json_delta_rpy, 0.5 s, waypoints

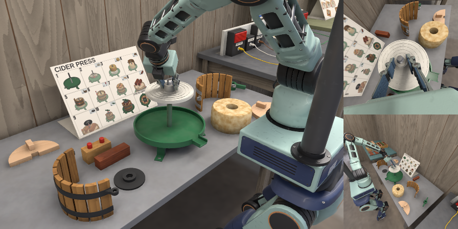R 456 85 243, 33 -56 -76, -86 -50 0, 38. Base. Camera -253 772 671, 62 -61 -49, -70 -71 1

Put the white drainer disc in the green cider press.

{"arm": {"position": {"x": -0.4, "y": 0.3, "z": -88.9}, "rotation": {"roll": 0.5, "pitch": 0.0, "yaw": 0.0}, "grip": 0.00}, "base": {"forward": -0.2, "left": -0.2, "turn_left": 0.0}}
